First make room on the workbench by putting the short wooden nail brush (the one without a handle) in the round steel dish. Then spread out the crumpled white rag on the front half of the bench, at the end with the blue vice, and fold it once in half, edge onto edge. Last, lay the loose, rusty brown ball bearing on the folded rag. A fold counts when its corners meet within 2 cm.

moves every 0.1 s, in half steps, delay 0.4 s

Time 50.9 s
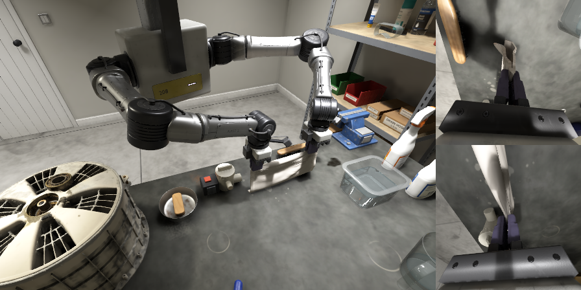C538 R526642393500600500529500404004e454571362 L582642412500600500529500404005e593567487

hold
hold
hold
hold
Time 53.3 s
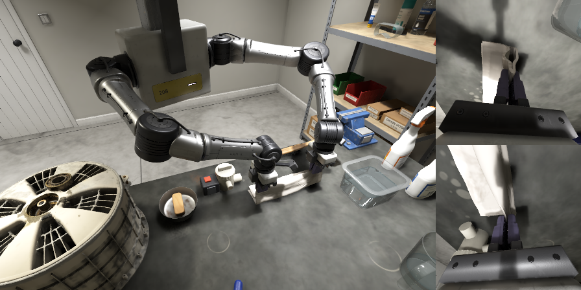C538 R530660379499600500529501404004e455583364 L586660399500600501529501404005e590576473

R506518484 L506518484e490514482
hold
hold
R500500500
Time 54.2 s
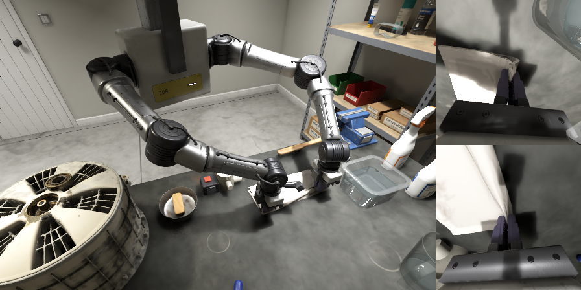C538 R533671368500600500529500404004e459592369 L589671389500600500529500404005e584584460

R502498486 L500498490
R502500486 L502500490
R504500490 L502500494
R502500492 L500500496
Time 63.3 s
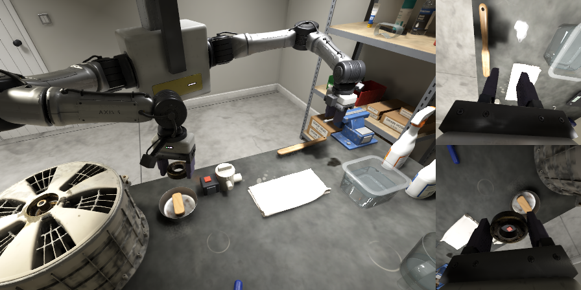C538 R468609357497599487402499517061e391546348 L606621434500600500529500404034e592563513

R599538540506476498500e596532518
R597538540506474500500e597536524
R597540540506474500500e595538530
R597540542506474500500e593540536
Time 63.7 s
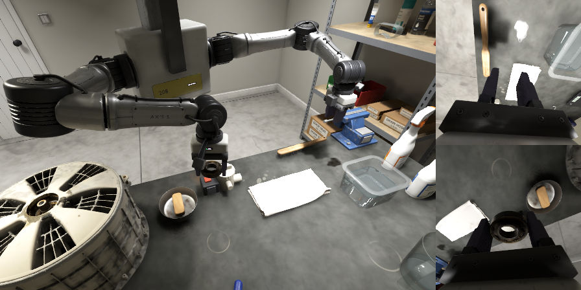C538 R490617364498599489400498502061e415550348 L606621434500600500529500404034e592563513

R597540542506474500500e591544542
R595542540504474498500e585544546
R591548536504476498500e583546552
R587552532504480500500e577550558
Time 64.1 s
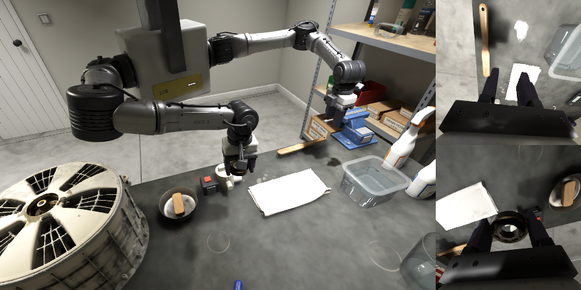C538 R511625373499600494401498484061e436558353 L606621434500600500529500404034e592563513

R581560526504484500500e569558561
R572566523502486498500e563556563
R564572517500490498500
R556574511
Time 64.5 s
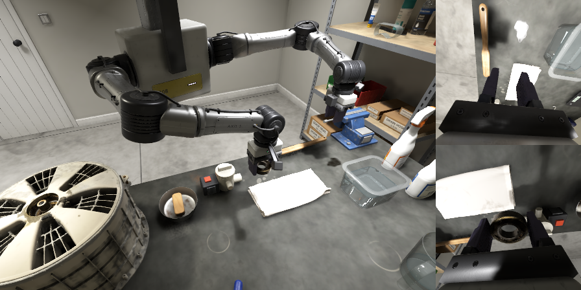C538 R531635382500600498406499466061e455567363 L606621434500600500529500404034e592562513

R544566507500498500500
R532552501
R516528496
R504510494
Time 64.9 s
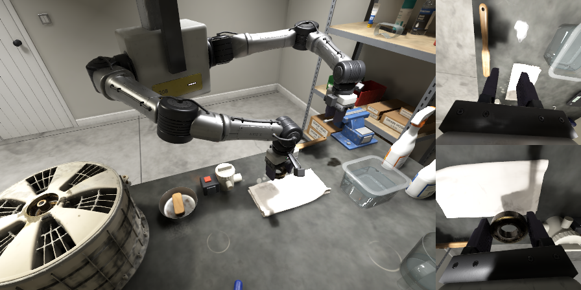C538 R547648388500600500410500457061e469579376 L606621434500600500529500404034e592562513

hold
hold
hold
hold
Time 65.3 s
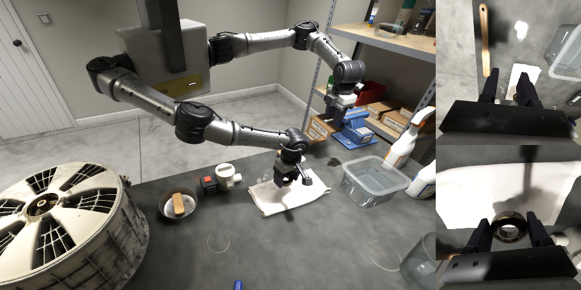C538 R554659390499600500410500456061e476589388 L606621434500600500529500404034e592562513

R500516498
R500532498
R500542502
R500540502
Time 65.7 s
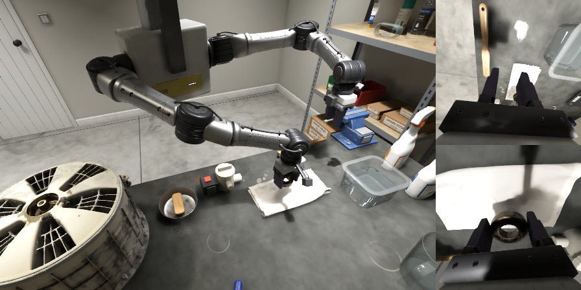C538 R554660389500600500410500456061e476589388 L606621434500600500529500404034e592562513

R500538500
R502534498500500498518
R502522498
R500508500500500500500
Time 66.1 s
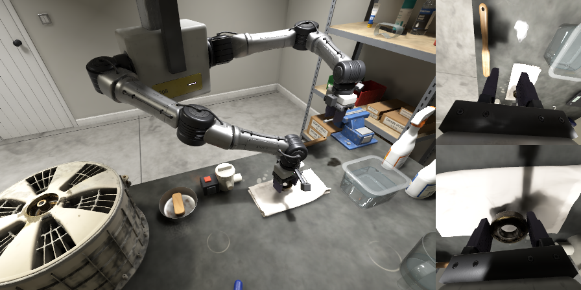C538 R554666389500600500410500456061e477593391 L606621434500600500529500404034e592562513

hold
hold
hold
hold
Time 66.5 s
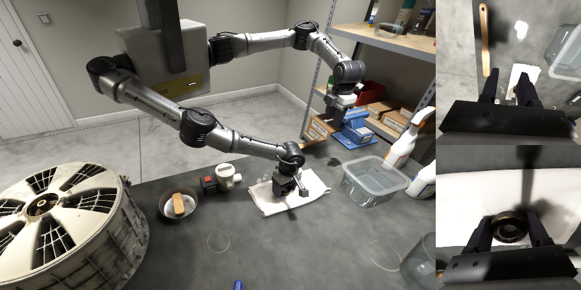C538 R554673389500600500410500456061e477598395 L606621434500600500529500404034e592562513

hold
hold
hold
R500476500
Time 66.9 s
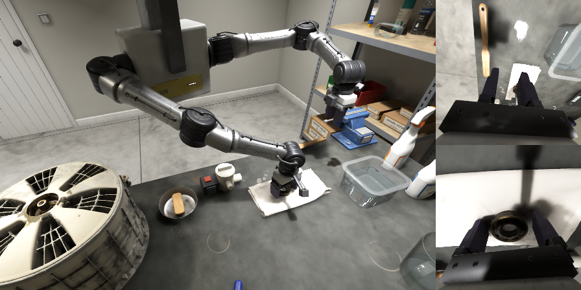C538 R554672389500600500410500456079e478598395 L606621434500600500529500404034e592562513

R500448502
R498420500
R494406498
R486400500
R476400502
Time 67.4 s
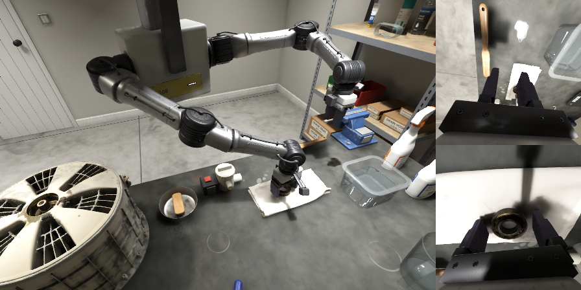C538 R554669389500600500410500456079e477597394 L606621434500600500529500404034e592562513

R464404505
R454408505
R444416507
R440424507
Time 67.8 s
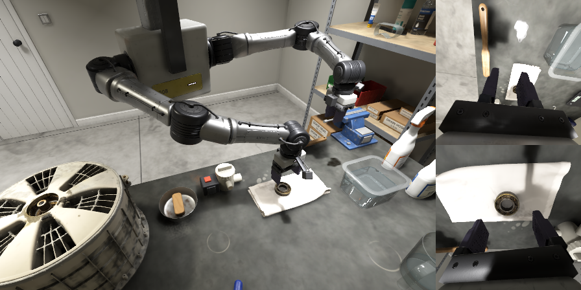C538 R552649389500600500410500456079e473585383 L606621434500600500529500404034e592562513

R448440507
R464456505
R480478502
hold
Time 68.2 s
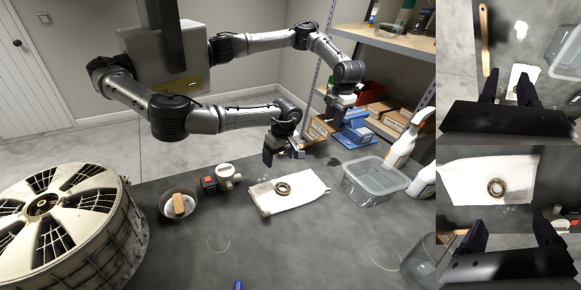C538 R542630390501600500410500456079e465573371 L606621434500600500529500404034e592562513

hold
hold
hold
hold
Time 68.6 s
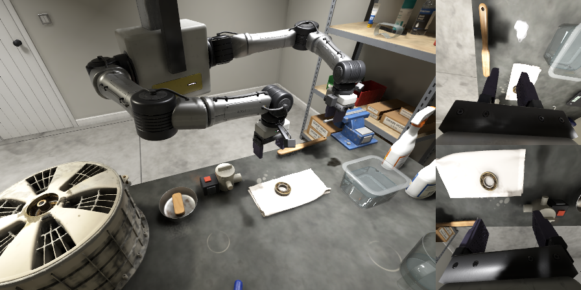C538 R535622391500600500410500456079e458567365 L606621434500600500529500404034e592562513

hold
hold
hold
hold
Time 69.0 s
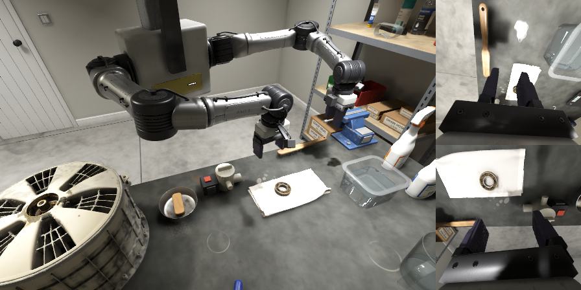C538 R535622391500600500410500456079e458567365 L606621434500600500529500404034e592562513

hold
hold
hold
hold
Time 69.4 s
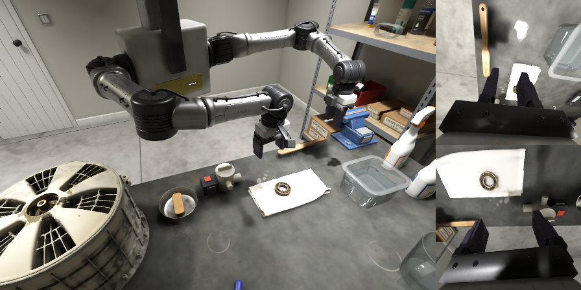C538 R535622391500600500410500456079e458567365 L606621434500600500529500404034e592562513

done
